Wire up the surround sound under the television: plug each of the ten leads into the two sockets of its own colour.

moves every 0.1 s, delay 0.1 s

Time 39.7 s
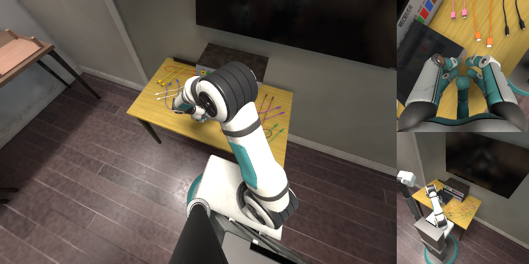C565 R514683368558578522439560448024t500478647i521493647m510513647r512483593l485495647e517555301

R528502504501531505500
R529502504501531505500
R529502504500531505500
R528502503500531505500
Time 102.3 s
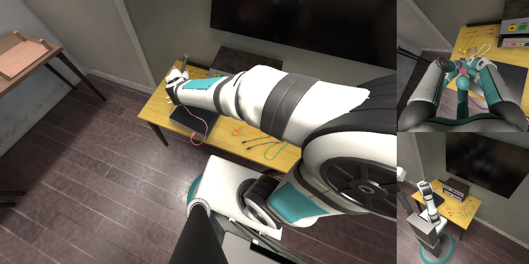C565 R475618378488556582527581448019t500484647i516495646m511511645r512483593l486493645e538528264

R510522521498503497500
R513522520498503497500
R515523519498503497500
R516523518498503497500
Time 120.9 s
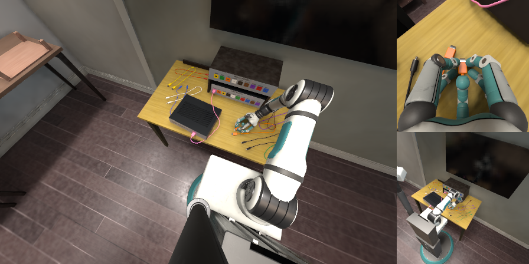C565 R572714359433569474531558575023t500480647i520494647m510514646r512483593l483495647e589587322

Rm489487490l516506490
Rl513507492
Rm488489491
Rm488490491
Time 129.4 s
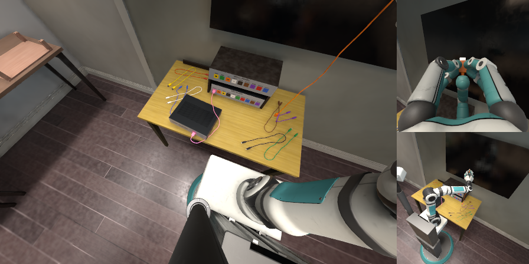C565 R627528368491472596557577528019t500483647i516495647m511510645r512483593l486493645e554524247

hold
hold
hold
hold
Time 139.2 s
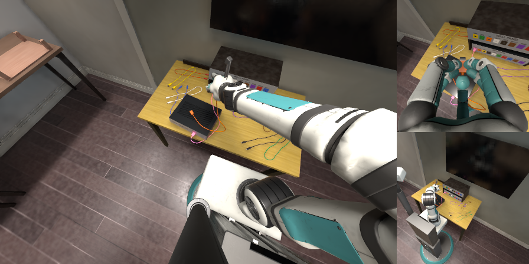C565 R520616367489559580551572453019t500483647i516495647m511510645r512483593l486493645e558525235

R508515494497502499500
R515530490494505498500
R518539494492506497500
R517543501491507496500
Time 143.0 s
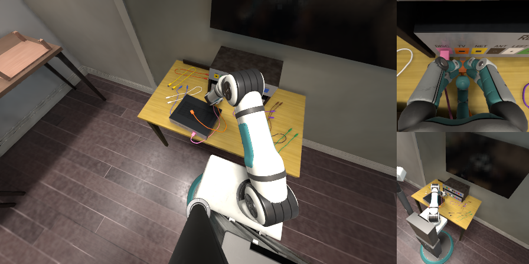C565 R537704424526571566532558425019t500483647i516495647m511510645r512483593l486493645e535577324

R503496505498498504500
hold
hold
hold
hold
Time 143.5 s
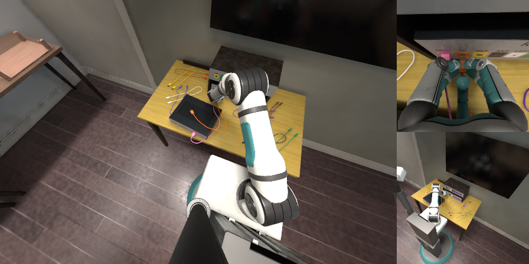C565 R537704426523573565532557424019t500483647i516495647m511510645r512483593l486493645e537577324

R502500498503500499500
R502501499506500498500
R501501501505500498500
R501500503
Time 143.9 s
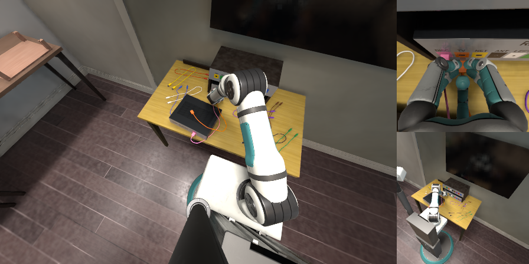C565 R537704426524569569533561428019t500483647i516495647m511510645r512483593l486493645e536578325

R502499504
R503498504
hold
hold
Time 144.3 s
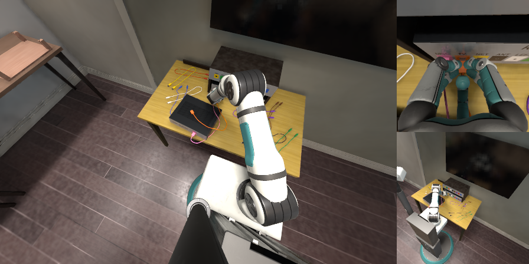C565 R538704428524569569533561428019t500483647i516495647m511511645r512483593l486493646e536579325

hold
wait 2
R502499501503500505500
R503499502504500509500
R504498502505500510500
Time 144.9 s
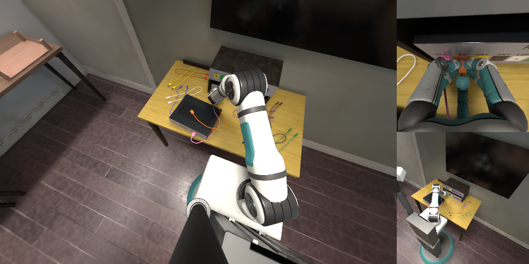C565 R538704428520568571529565430019t500483647i516495647m510511645r512483593l485493646e538579326

R504498502505500510500
hold
R502499502501500502500
hold
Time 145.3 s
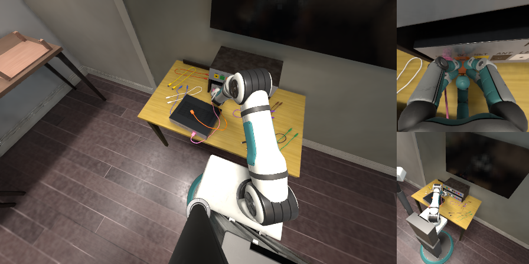C565 R538704428513567573523570432019t500483647i516495647m509511644r512483593l484494646e540578326

hold
hold
R502498503500500497500
R502498504498500495500
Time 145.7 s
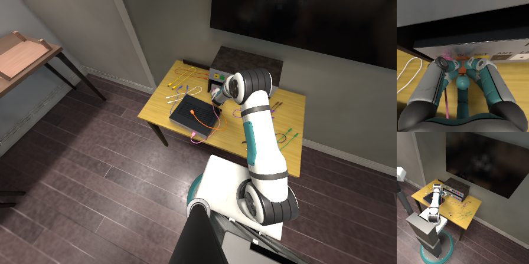C565 R539704429514567573525569432018t500483647i516495647m509511644r512483593l484494646e540578326

R503498505499501496500
R504497507
hold
R503498504500500500500
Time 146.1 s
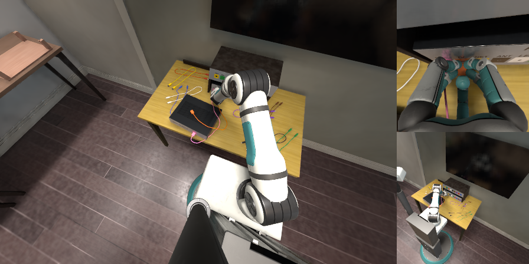C565 R539704430517567572527567431018t500483647i516495647m509510644r512483593l483494646e539579326

R500499498
R499499496
R499499496
hold
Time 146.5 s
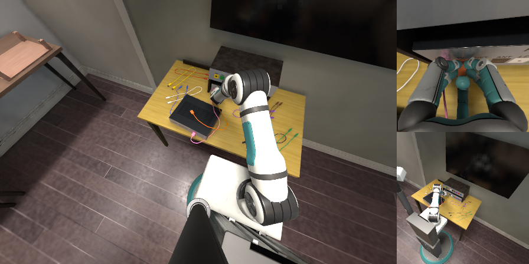C565 R539704429517568572527567431018t500483647i516495647m510509643r512483593l484493646e539579326

hold
hold
hold
hold
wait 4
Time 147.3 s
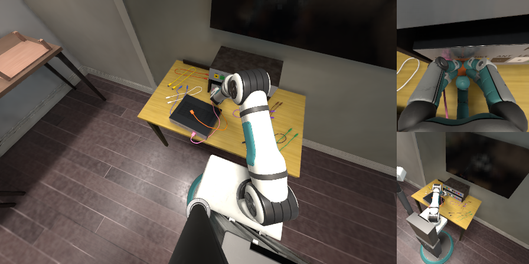C565 R539704429517568572527567431018t500483647i516495647m510509643r512483593l484493646e539579326

hold
hold
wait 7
R499499494
R497499490
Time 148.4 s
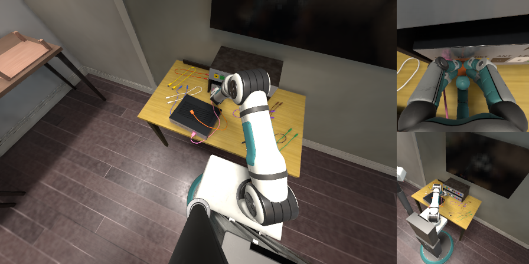C565 R538704428517568572527567431018t500483647i516495647m510509643r512483593l484493646e539578325

R496499488
R496499488
hold
hold
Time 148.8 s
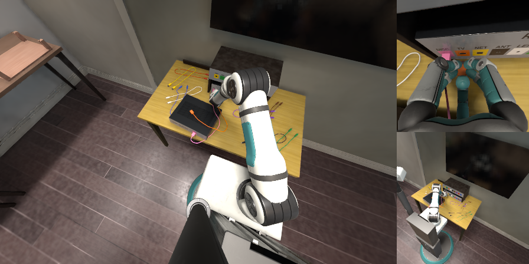C565 R537704424517568572527567431018t500483647i516495647m510509643r512483593l484493646e538576324

R501499499
hold
hold
hold
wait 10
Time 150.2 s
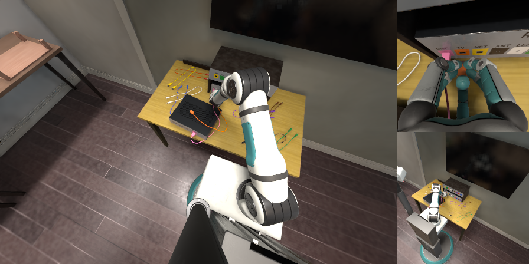C565 R537704424517568572527567431018t500483647i516495647m510509643r512483593l484493646e538576324

hold
hold
hold
hold
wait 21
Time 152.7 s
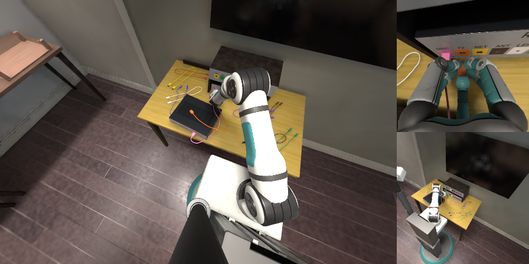C565 R537704424517568572527567431018t500483647i516495647m510509643r512483593l484493646e538576324

hold
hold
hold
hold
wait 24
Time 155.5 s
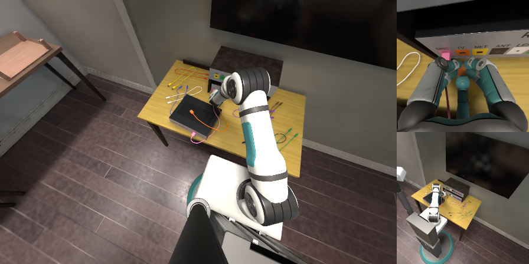C565 R537704424517568572527567431018t500483647i516495647m510509643r512483593l484493646e538576324

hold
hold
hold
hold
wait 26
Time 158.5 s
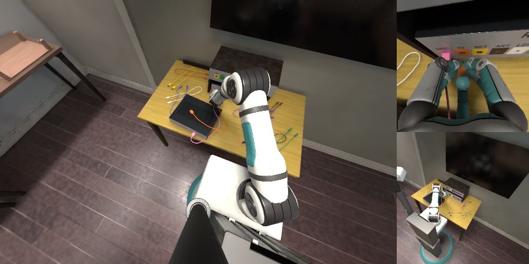C565 R537704424517568572527567431018t500483647i516495647m510509643r512483593l484493646e538576324

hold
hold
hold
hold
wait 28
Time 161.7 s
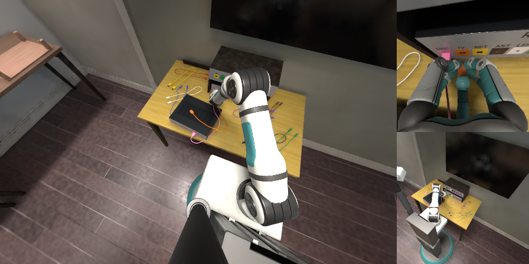C565 R537704424517568572527567431018t500483647i516495647m510509643r512483593l484492646e538576324

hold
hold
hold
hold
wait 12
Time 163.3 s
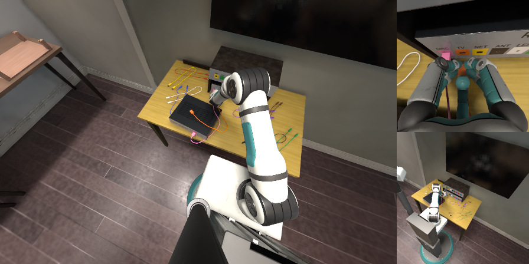C565 R537704424517568572527567431018t500483647i516495647m510509643r512483593l484492646e538576324

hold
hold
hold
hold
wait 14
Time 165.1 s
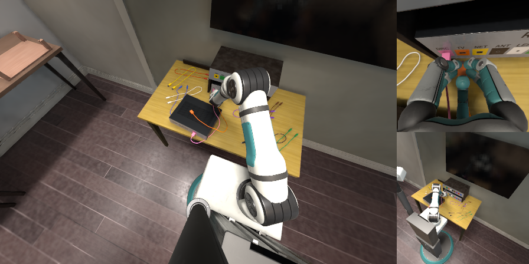C565 R537704424517568572527567431018t500483647i516495647m510509643r512483593l484492646e538576324

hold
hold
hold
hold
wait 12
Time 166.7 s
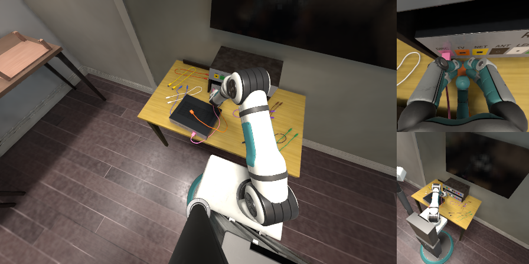C565 R537704424517568572527567431018t500483647i516495647m510509643r512483593l484492646e538576324

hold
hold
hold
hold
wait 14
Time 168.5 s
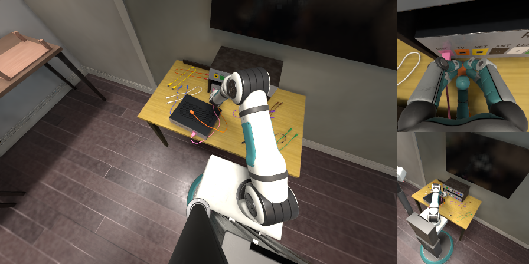C565 R537704424517568572527567431018t500483647i516495647m510509643r512483593l484492646e538576324

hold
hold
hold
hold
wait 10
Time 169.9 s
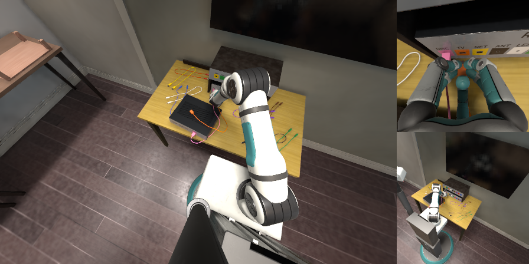C565 R537704424517568572527567431018t500483647i516495647m510509643r512483593l484492646e538576324

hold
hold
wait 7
Rt500494500i507497500
Rt500492500i508497500
